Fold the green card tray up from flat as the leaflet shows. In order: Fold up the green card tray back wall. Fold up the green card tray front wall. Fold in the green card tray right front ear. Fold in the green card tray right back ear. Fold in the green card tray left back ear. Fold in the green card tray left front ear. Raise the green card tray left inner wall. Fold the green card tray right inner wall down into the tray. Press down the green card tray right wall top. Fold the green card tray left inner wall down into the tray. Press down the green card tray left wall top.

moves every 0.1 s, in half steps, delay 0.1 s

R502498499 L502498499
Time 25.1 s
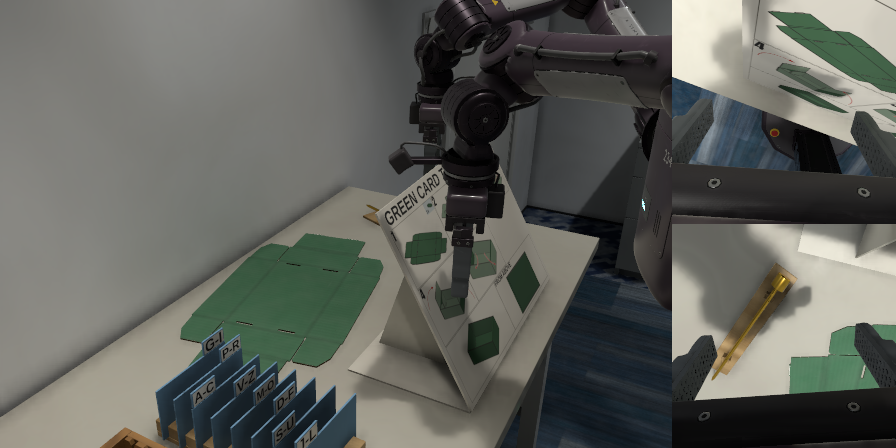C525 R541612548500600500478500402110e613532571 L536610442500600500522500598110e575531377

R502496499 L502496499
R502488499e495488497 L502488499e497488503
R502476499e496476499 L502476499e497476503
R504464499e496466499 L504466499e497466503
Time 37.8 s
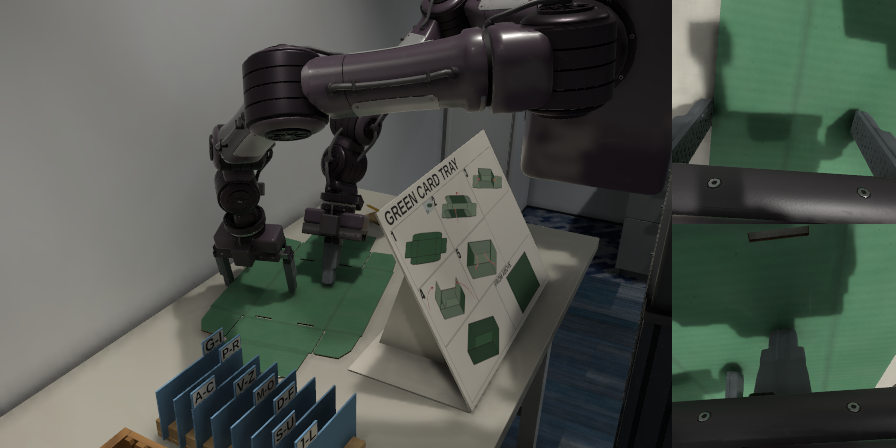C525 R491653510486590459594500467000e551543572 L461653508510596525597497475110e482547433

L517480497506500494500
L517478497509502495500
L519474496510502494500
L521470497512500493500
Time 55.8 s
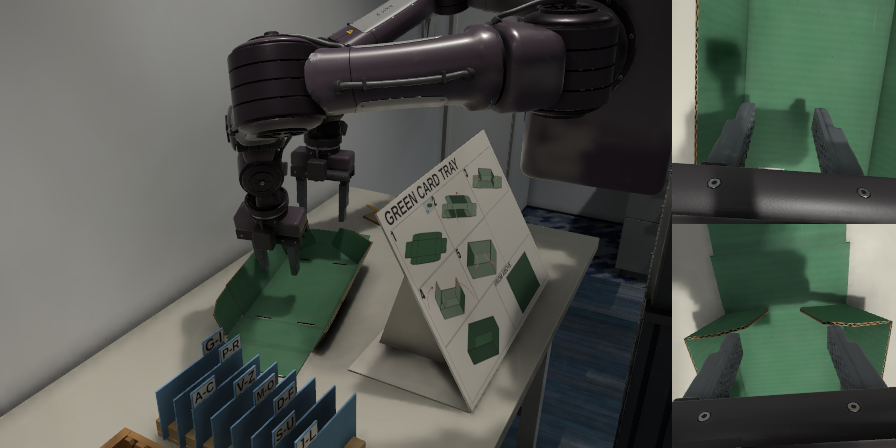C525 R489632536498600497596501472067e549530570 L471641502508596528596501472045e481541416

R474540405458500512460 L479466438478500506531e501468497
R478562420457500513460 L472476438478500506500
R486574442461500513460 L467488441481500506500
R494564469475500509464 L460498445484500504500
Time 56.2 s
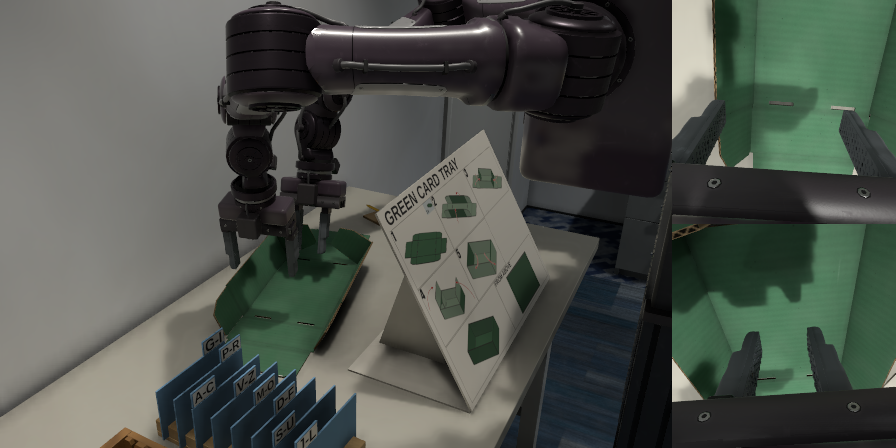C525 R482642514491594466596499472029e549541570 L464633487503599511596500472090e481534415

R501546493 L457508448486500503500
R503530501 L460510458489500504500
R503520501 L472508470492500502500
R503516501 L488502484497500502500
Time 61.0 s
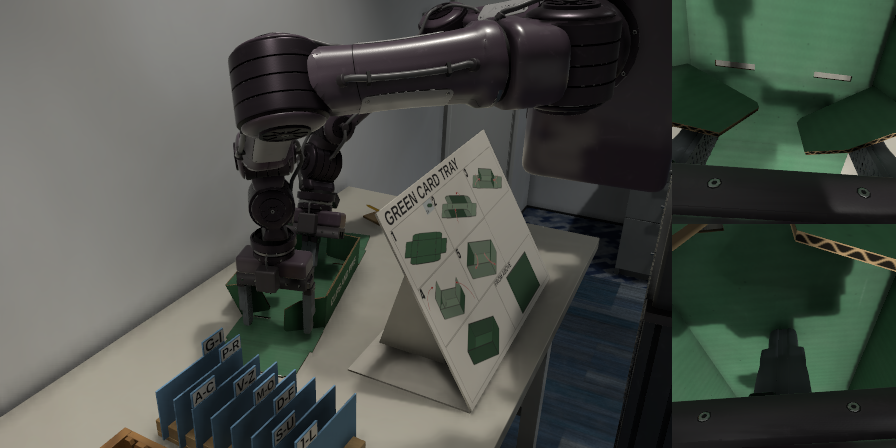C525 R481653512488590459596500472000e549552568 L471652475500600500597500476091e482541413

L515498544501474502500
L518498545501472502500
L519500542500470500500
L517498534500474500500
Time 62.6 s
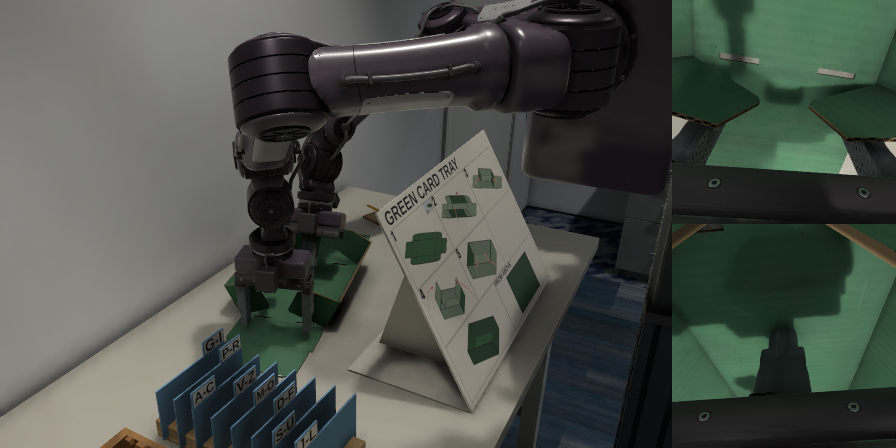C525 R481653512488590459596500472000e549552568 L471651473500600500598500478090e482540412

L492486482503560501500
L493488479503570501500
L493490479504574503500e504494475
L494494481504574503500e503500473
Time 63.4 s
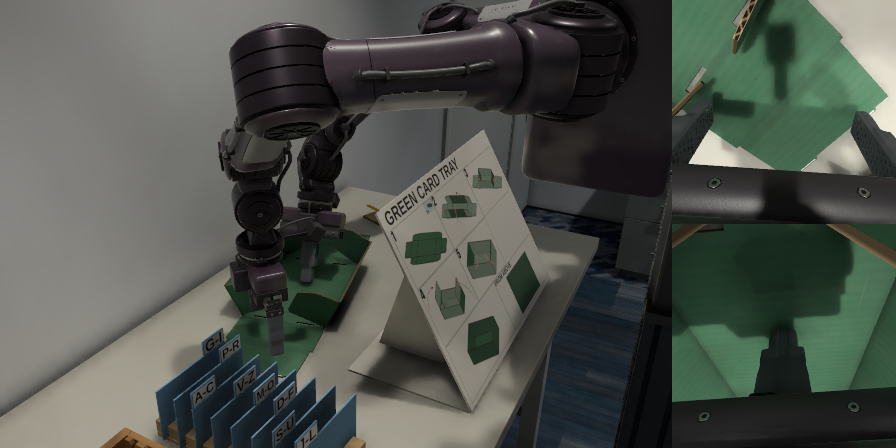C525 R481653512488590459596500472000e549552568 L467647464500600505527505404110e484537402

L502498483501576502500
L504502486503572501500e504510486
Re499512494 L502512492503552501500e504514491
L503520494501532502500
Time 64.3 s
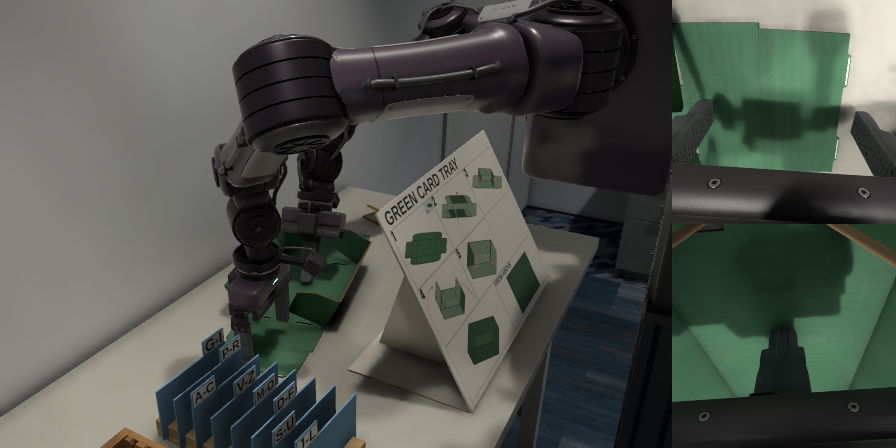C525 R481653512488590459596500472000e549552568 L468650460502600507463507407110e485538397

L503510501
L503516501
L503518501
L502516503
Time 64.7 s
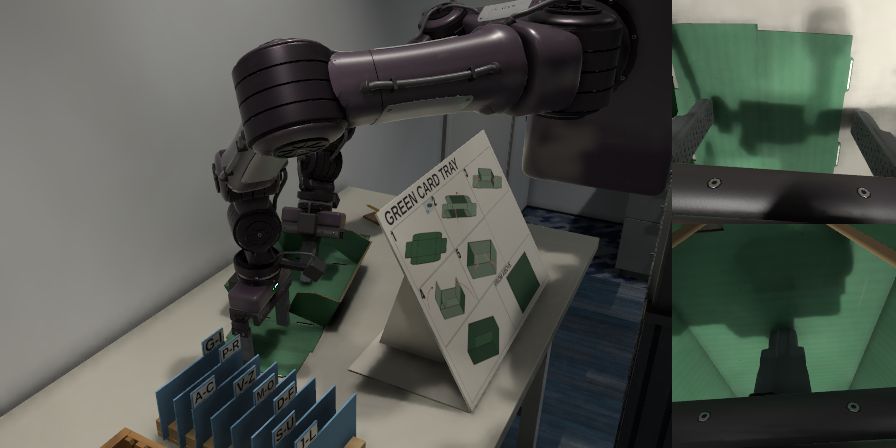C525 R481653512488590459596500472000e549552568 L468653460502600507463507407110e485539398

L503508510
L507502517
L505502518
L503502514503500501500
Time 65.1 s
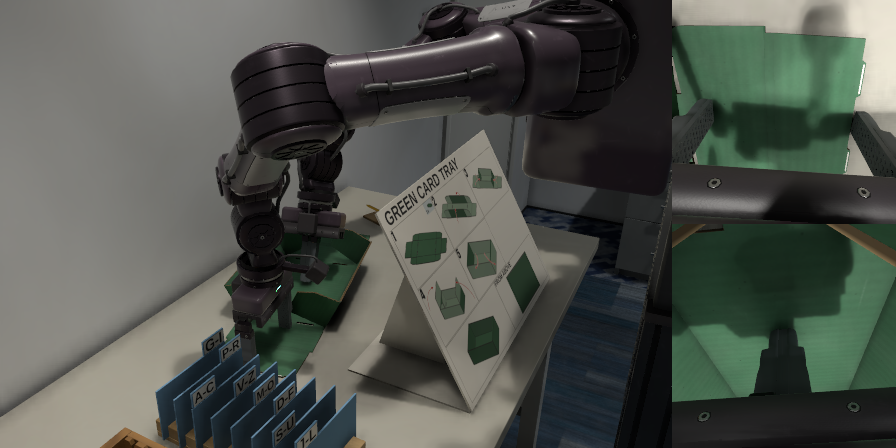C525 R481653512488590459596500472000e549552568 L469654462502600506464506407110e484541400

L503500514509500511500
L505498513514500524500
L503496514517500530500
L503496514516498528500
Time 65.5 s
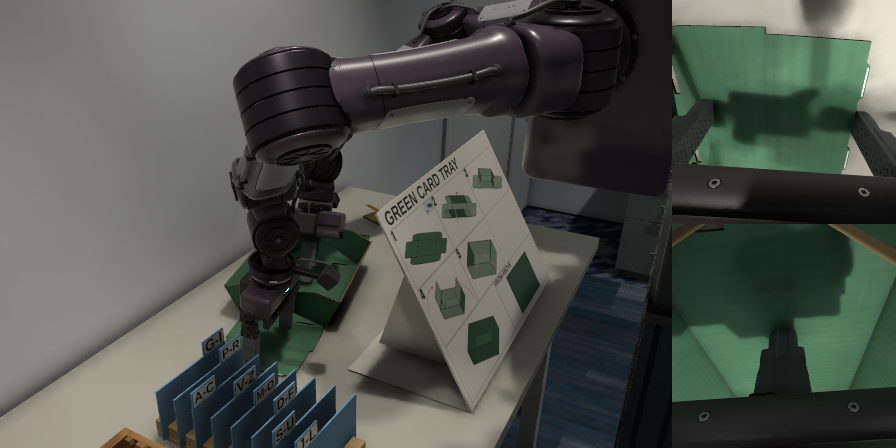C525 R481653512488591459596500472000e549552568 L469654462489599509464505407110e485541397

L500498516512490518500
L495498516507482505500
L494498517506478499500
L494496515506480499500
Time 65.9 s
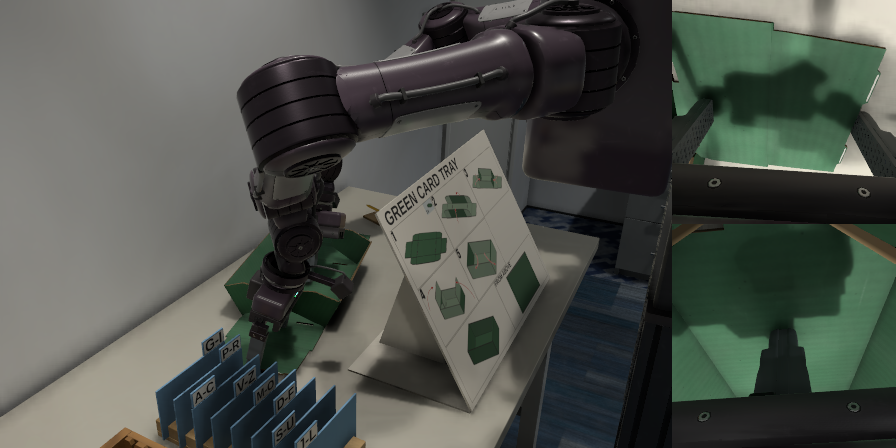C525 R481653512488591459596500472000e549552568 L467654463476596511473505404110e487542394

L503484517506492499500
L509468520508504498500
L511446524520504495500e517476461
L509428525533502493500
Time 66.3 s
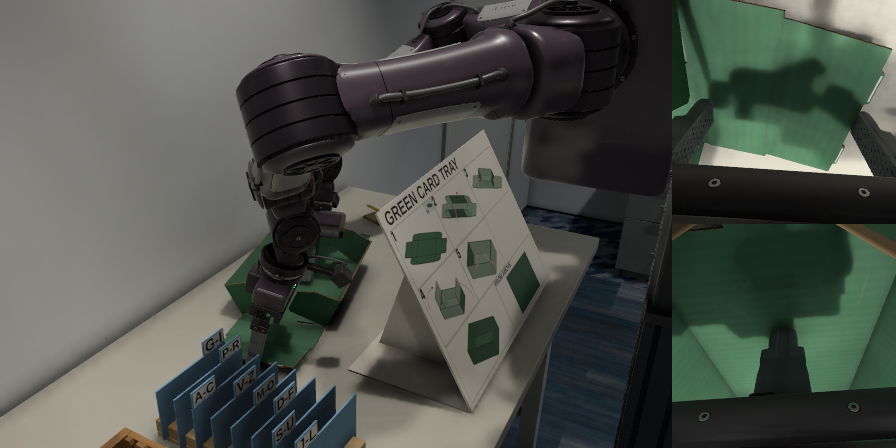C525 R481653513488591459596500472000e550552568 L467649464476596513477508403110e487542393

L512420530536502491500
L513420536534500490500
L517428550522500494500
L518436561
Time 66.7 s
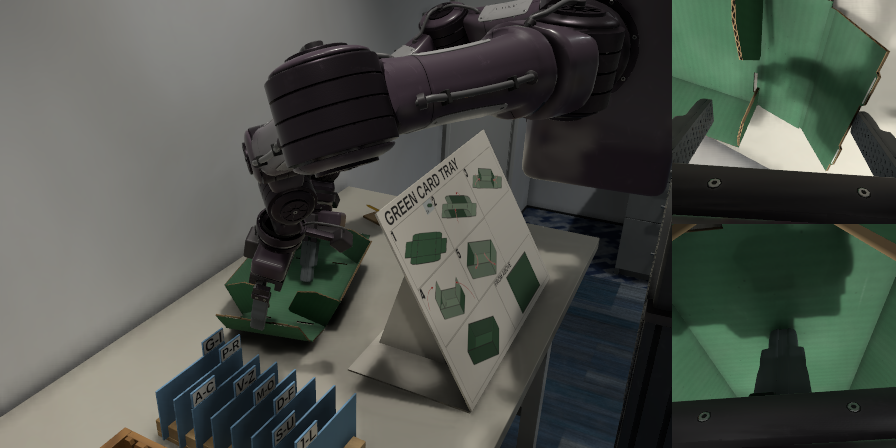C525 R481653513488591460596501472000e549552568 L469633470482592535478531407110e495537380

L521448571
L522458577e463478564
L523470579
L522482577
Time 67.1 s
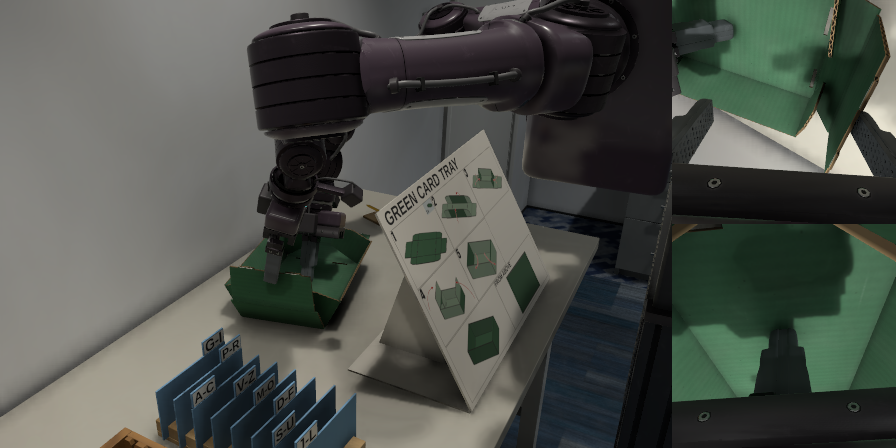C525 R481653513488590459596500472000e549552568 L474622485482591537478532408110e490533388

L521494566
L518502552
L510504531
L503498510
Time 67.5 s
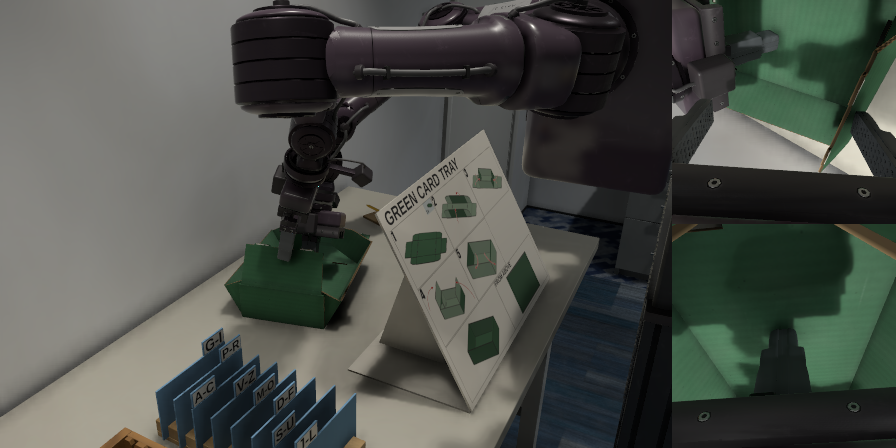C525 R481653513488590459596500472000e549552568 L478621498482591537478532408110e484532402

L496482484499502494500
L490466462497506486500
L483462445495508480500
L483466441496508477500
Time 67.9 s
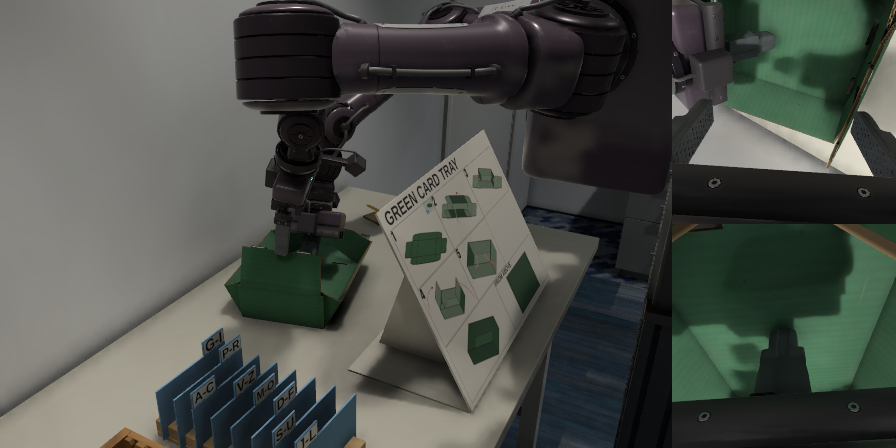C525 R481653513488590459596500472000e549552568 L477617495487593536478532408110e485531399

L488480463498504485500
L496494489
hold
hold
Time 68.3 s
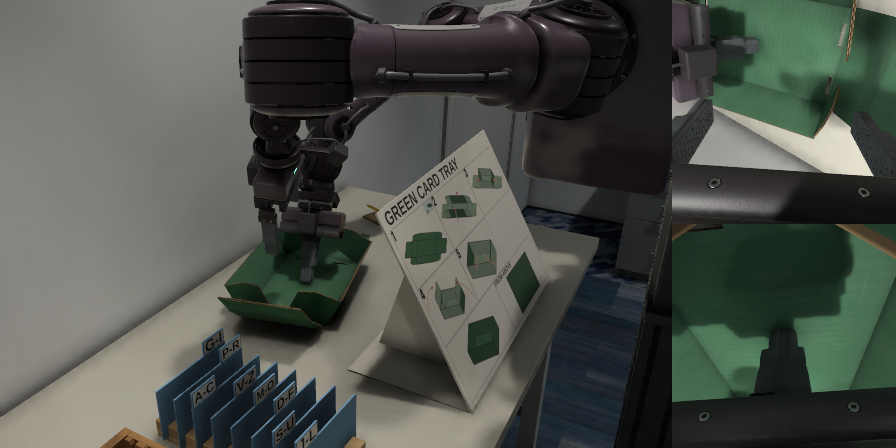C525 R481653513488591459596501472000e549552568 L474613487499594535478533408110e488530392

R507486505510500497540 L502508503497484495460e494496517
R511454515519500494540 L503516510496468489460
R512420530524500494540 L507522517496456484460
R521408550530500492540 L511526519496446481500
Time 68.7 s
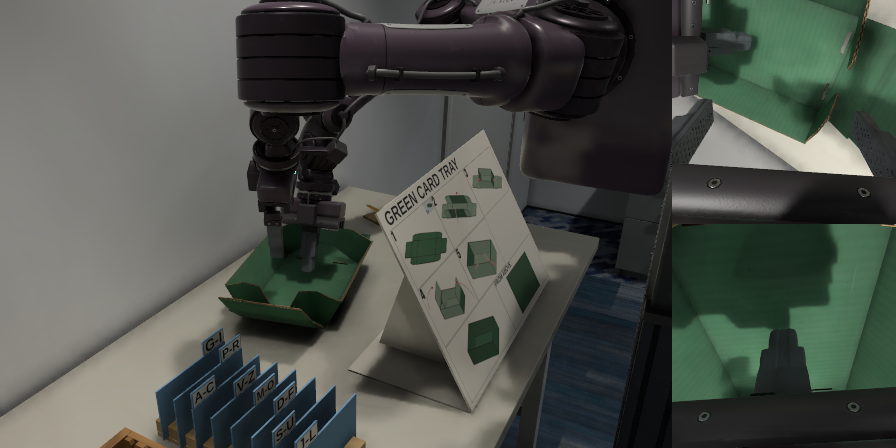C525 R482649514490593466596500472000e548548568 L474615488499594533491532406110e487529395

R527416572534498490540 L513526523495444480500
R528434583532490491540e500430496 L512528521495442480460
R524458576521464497540 L510530522495442480460e488518536
R520476560510436501526 L509530520494444481460e487514537
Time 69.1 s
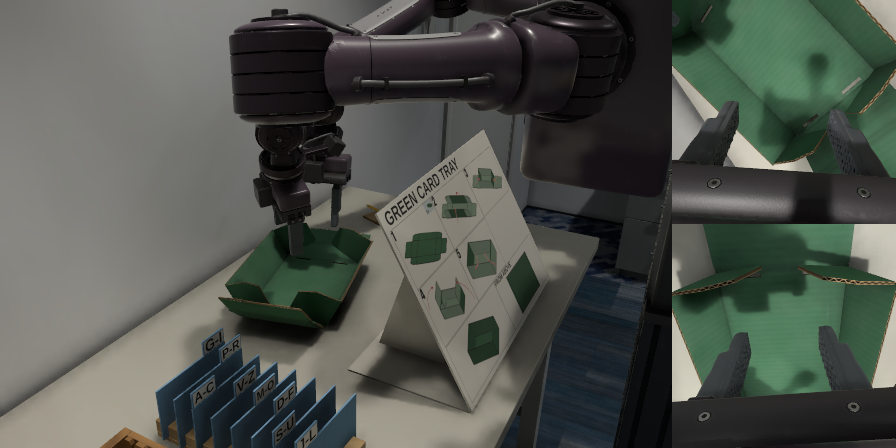C525 R487631530497599490598501479061e549531570 L476622493501596529542526413070e484534401

R517486555505424504500 L507528521494444481460e489520538
R520494555503424505500 L510528517495444480460e493526532
R520498553501424506500 L510524517496442481460e495526528
R519502551501422506500e516494516 L509524516496444481469e496524525
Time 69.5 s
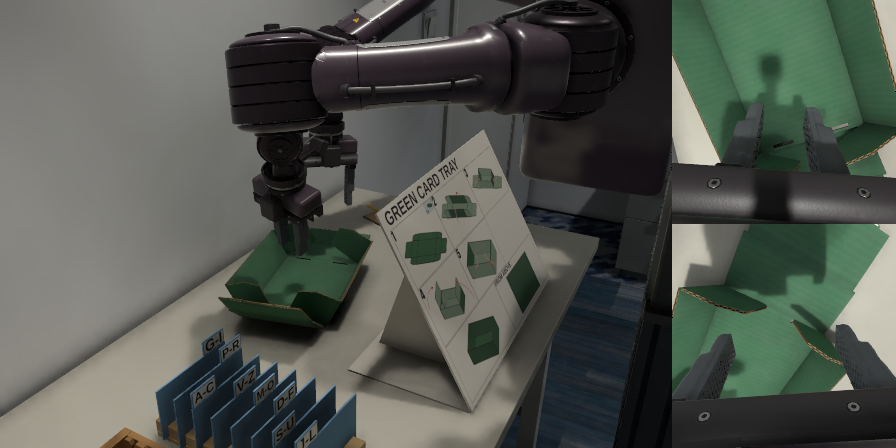C525 R491628542498600492594505535080e553523572 L477628497504596526578513439030e482538408

R520510548503422505500e516516521 L509530516498448480500
R518518549503424505500e517522522 L506538519505456481500
R518526545503422505500e512528518 L508562523518474483500
R518536540503426505500e512534518 L510580522526492490500
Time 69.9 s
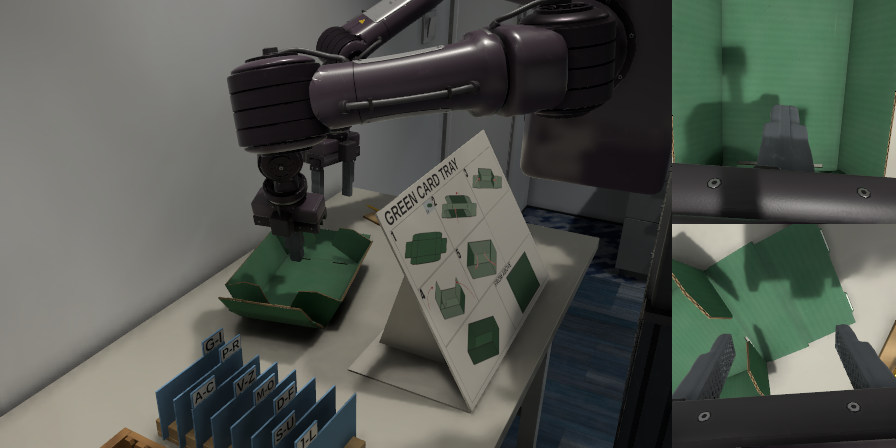C525 R495631554499600493557507582080e558523577 L479637502509595530596500471000e482544412

R514552529502442503500e503538510 L506570510520500495500
R509568520502460503500e494552501 L501548502
R504570507501478502500e485556494 L502528499
R502560499 L503518501
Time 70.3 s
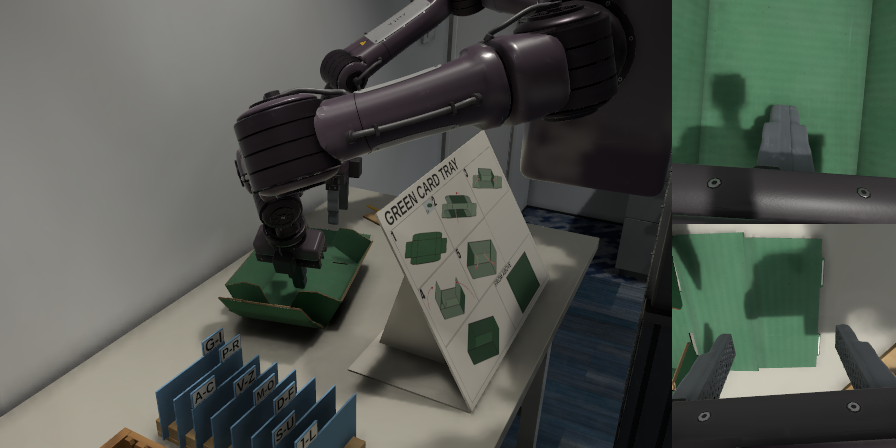C525 R497644559499600493521507598080e559532580 L479651504512591540596500472000e484554409

R502532495 L502514499
L503514496
R502498499 L502512499
L504514500
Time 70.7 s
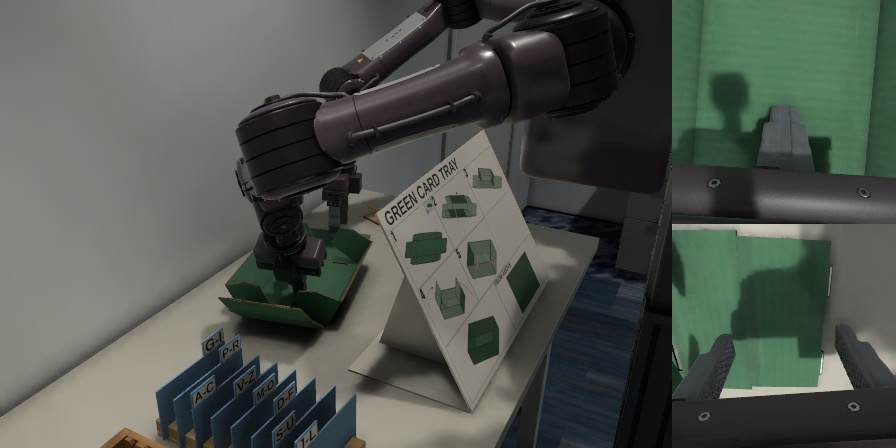C525 R497650559499600493520507598080e557537579 L479653504512590541596500472000e484555410

L504516500
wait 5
R501498502
hold
hold
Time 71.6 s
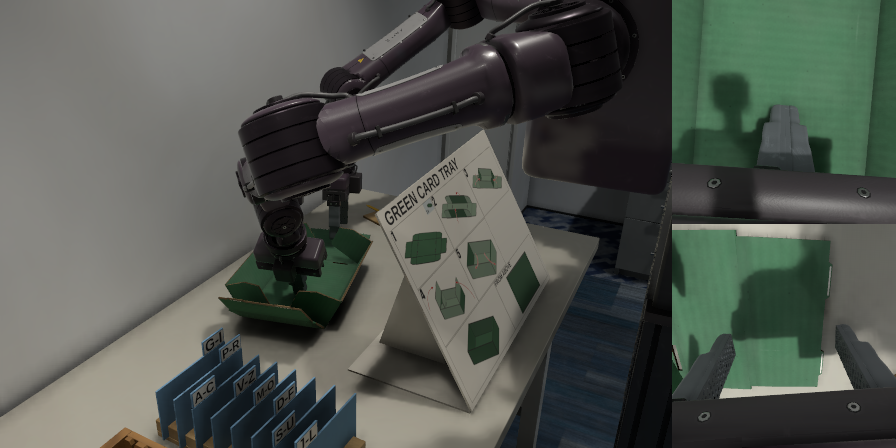C525 R497650559499600493520507598080e557538579 L479653504512590541596500472000e484556410

hold
R502508499
R502518499
R503520501
R502516499
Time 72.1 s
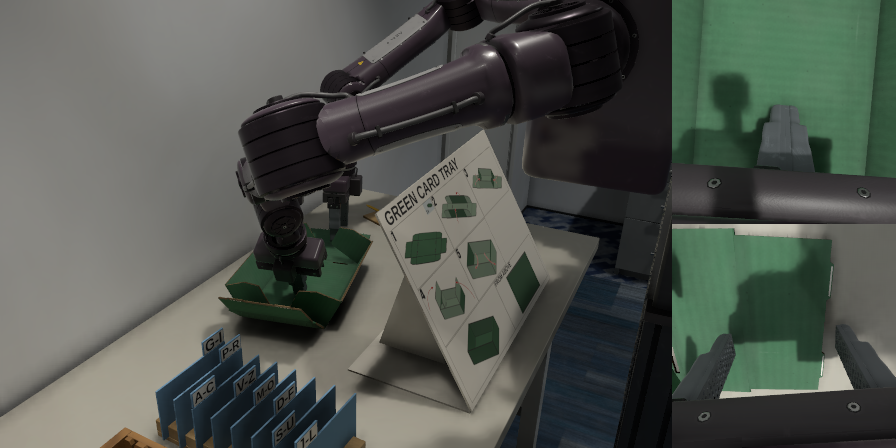C525 R497652559499600493520507598080e557539578 L479653504512590541596500472000e484556410

R499508489
R496502484
R496500484
R496500489499500503500
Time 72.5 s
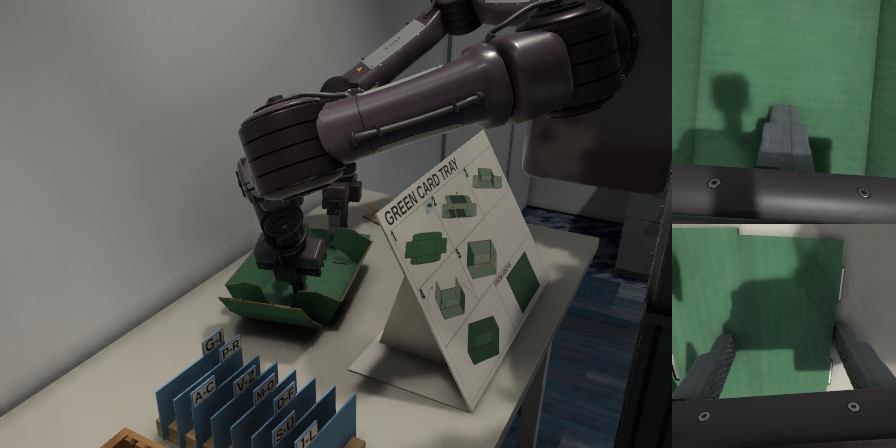C525 R497654557499600494520506598080e556540577 L479653504512590541596500472000e484556410

R497498490502500515500
R497498490502500529500
R497496490502500533500e550510541
R497496490502504533500e553522537
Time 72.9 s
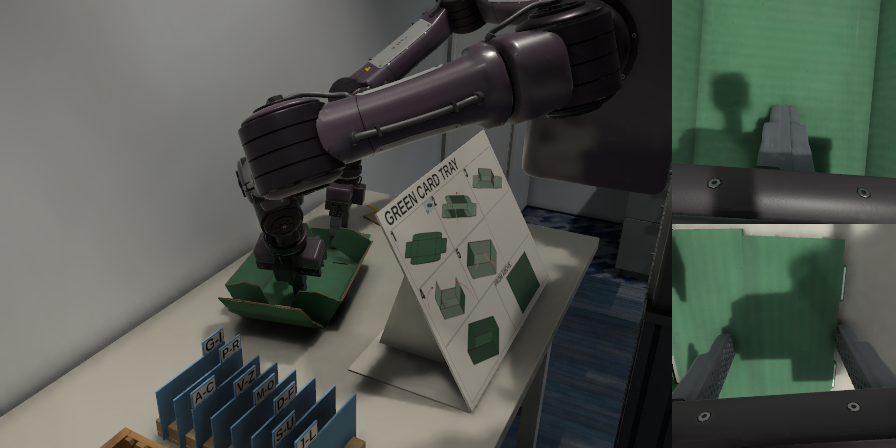C525 R496654557491600496520505598081e560540581 L479653504512591541596500472000e484556411

R495496491500510521500
R491498491498518505500
R489498492498522501500
R490496494497520502500
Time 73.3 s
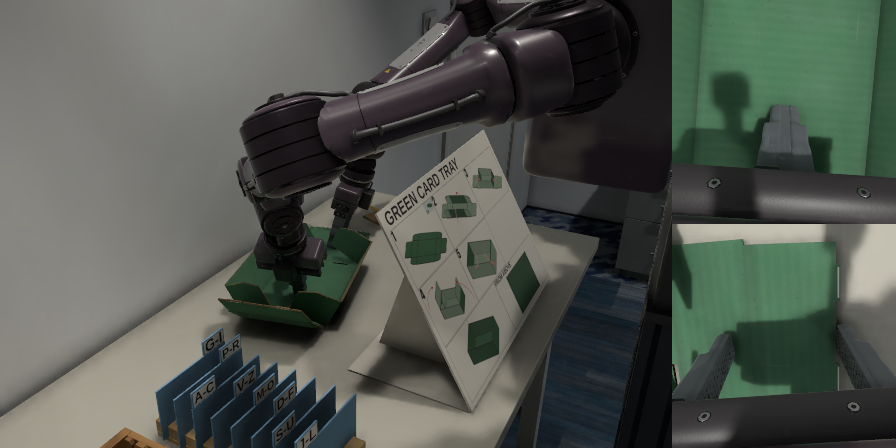C525 R495654557474596502527506596081e566543585 L479653504511591541596501472000e484555411

R494484490497508502500
R497468483497496502500
R497452479490494503500
R497442474487498505500
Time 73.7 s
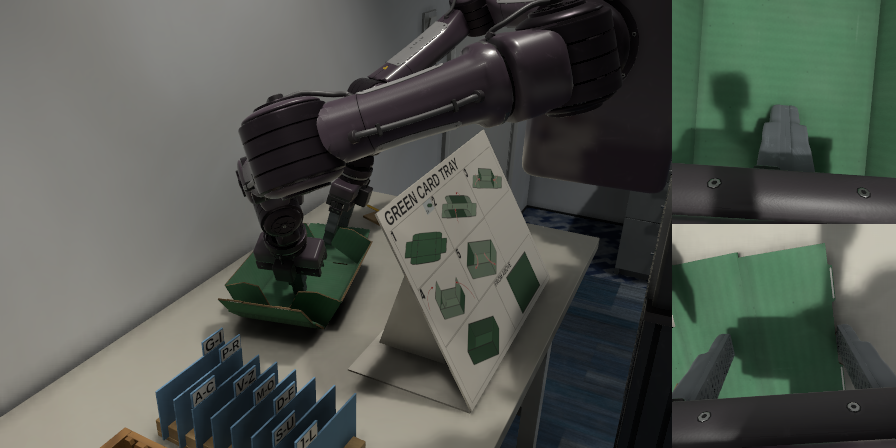C525 R495650557473596504534506594082e567542586 L479653504512591541596500472000e484555411

R493434467485500506500
R490432457484500504500
R486434446
R484440438
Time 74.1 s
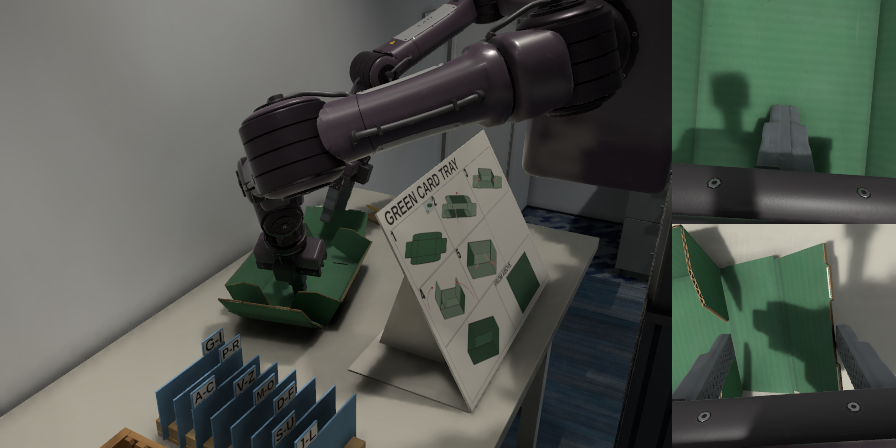C525 R493637551470595495533516593080e571537589 L479653504511591541596501472000e484556411

R480450431e460476474
R479458425
R478472423
R478484423
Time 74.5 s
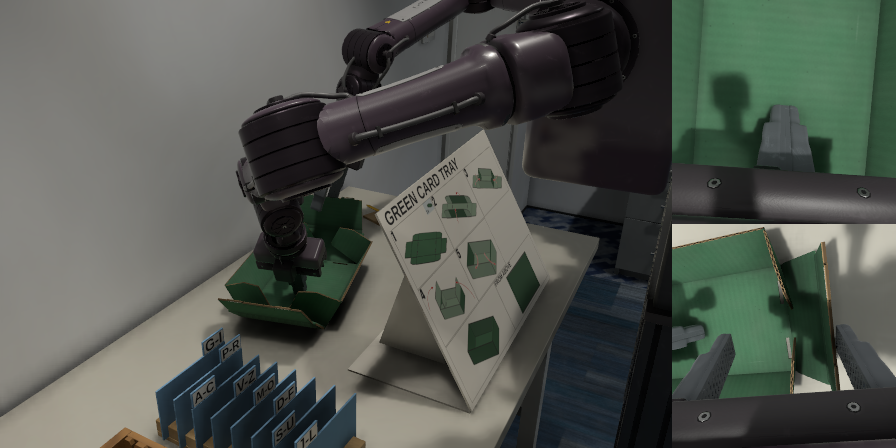C525 R489625536470595494533517593080e564532584 L479653504512590541596501472000e484556410

R481496433
R485502449
R492502470
R498498492
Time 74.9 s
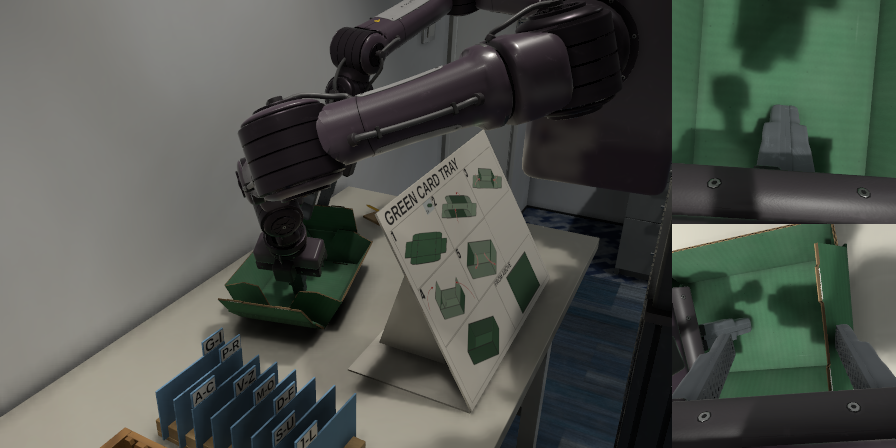C525 R485624522470595493533517593080e555532576 L479653504512590541596500472000e484556410

R505482518496498493500
R513466539494496485500e517472514
R517462555492496482500e523462517
R518466561491496480500
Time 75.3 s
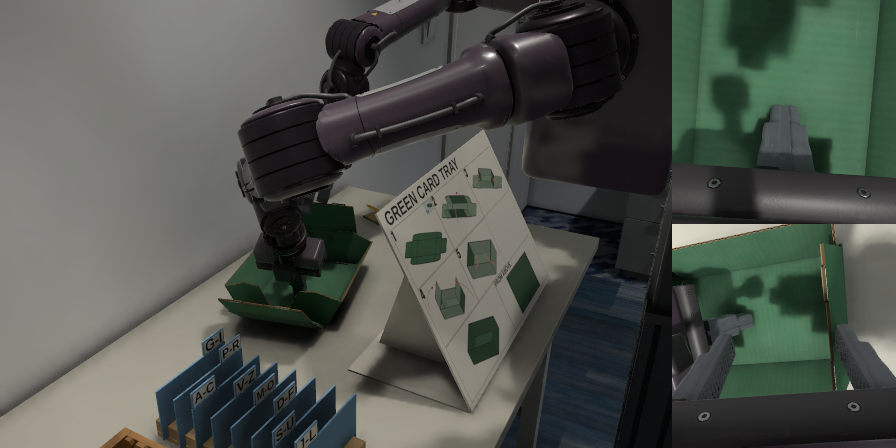C525 R485620524476597491533517593080e556529577 L479653504512590541596500472000e484556410

R511480540494498485500
R505494513
hold
hold
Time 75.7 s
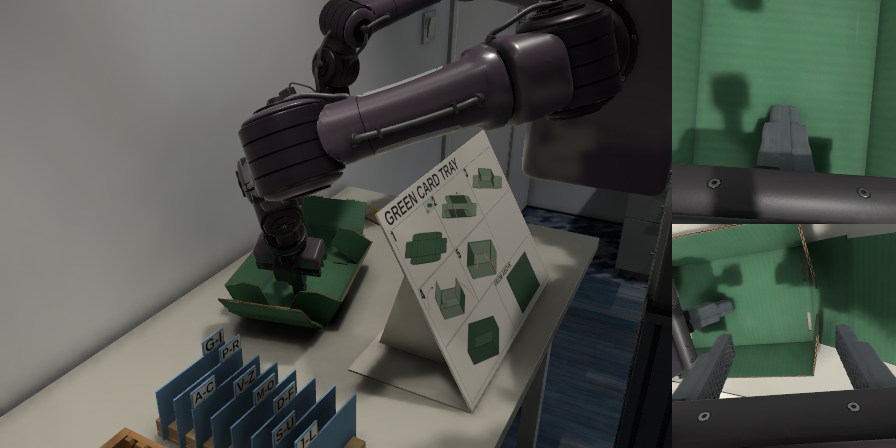C525 R488615533486598486533518593080e559526579 L479653504512590541596500472000e484556410

hold
hold
R499500503
R499502503
hold
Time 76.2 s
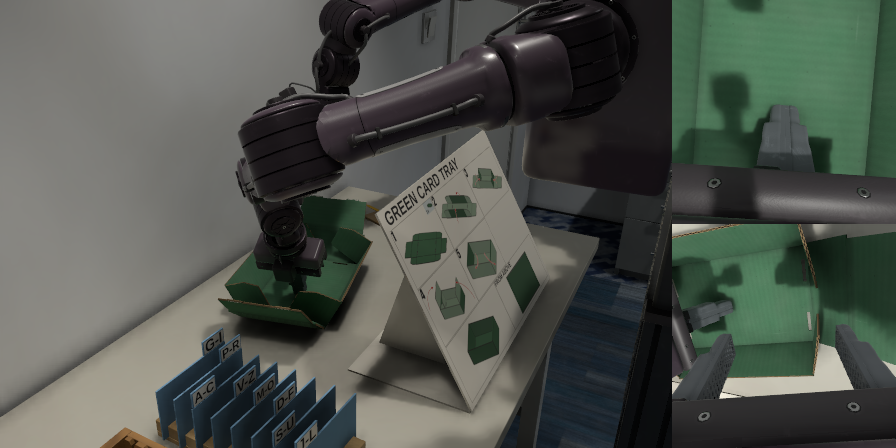C525 R488615533486598487533518593080e559526579 L479653504512590541596500472000e484556410

hold
hold
R503504521505500509465 L503496498496500500540
R501510543512500516500 L503474498490500503540
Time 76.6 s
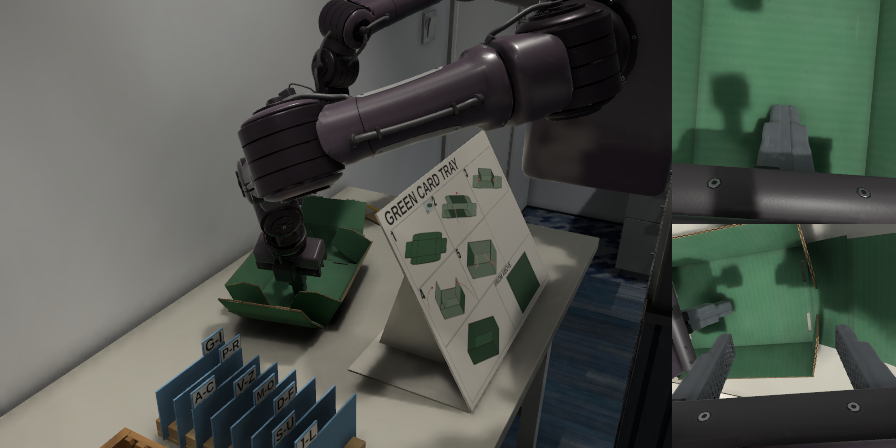C525 R488616533485598487533517593080e558526579 L479653504512591541596500472000e484556410

R504512560515500523500 L504446500489500504540
R506512568517500527500 L503430494487500505540
R507514570517500527500 L499432478481500506540
R505516570518500529500 L494438464476500506540e491452517
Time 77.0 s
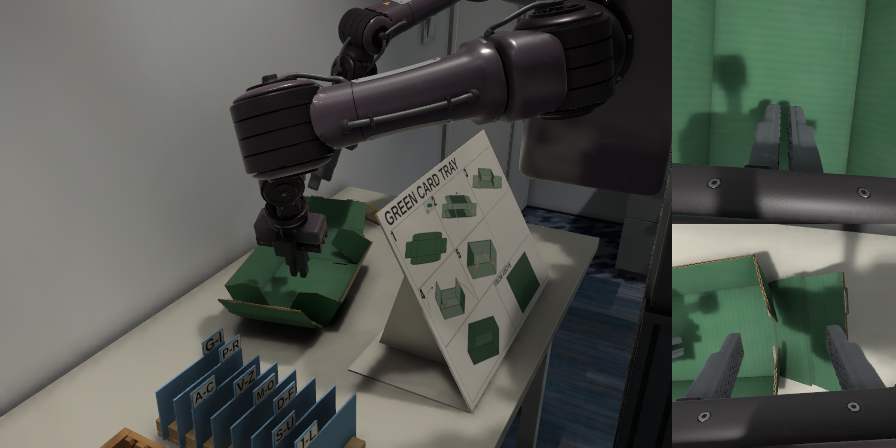C525 R488619547468595499530512595059e567526585 L479642503509594532596501472013e483551411

R501516571519500530500 L486448451474500507540e493456516
R500514569522500531500 L482460439472500507540e495460512
R501514559522500531500 L482476430473500506540
R505516550518500529500 L481490428476500506540
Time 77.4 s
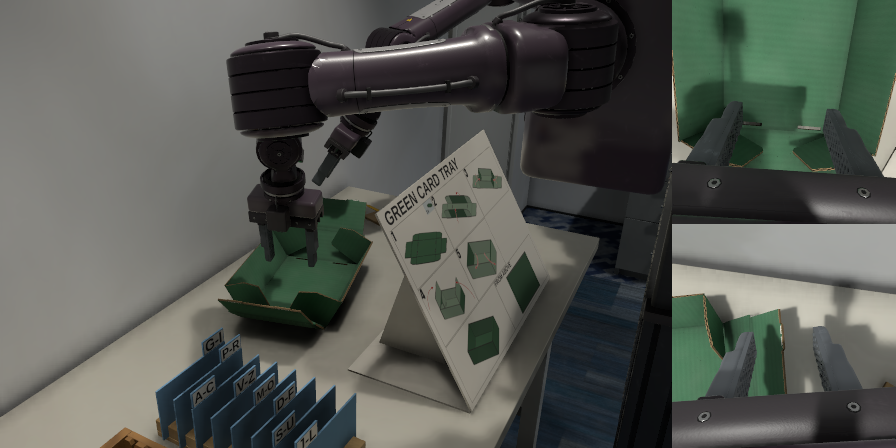C525 R488622563447584513528503596045e579529592 L476632491503599513596500472071e482541413

R510528543510500517500e527518512 L484500438482500505532
R511542535504500507500e516526507 L489506456489500504500
R505544518e507538505 L493516474492500502500
R503538501 L498524492
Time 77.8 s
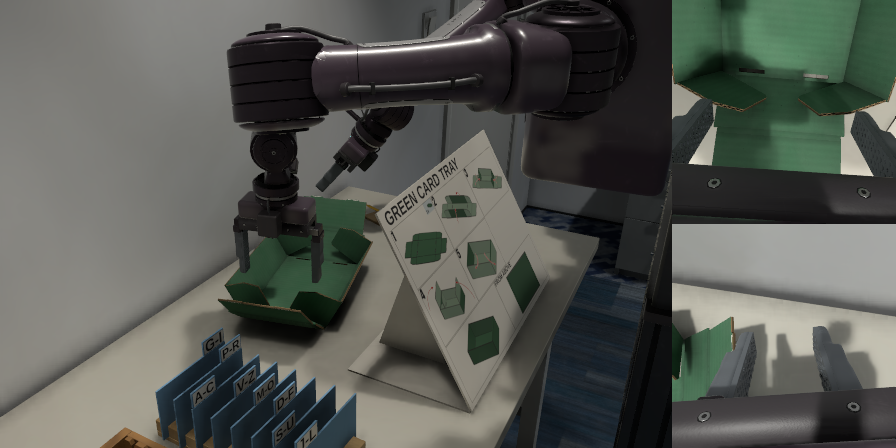C525 R489629571438577518528500596045e587534595 L473632480500600502596500472110e482539410

R500520496 L502524499
L503520496
L505516497
R503498498 L505514497
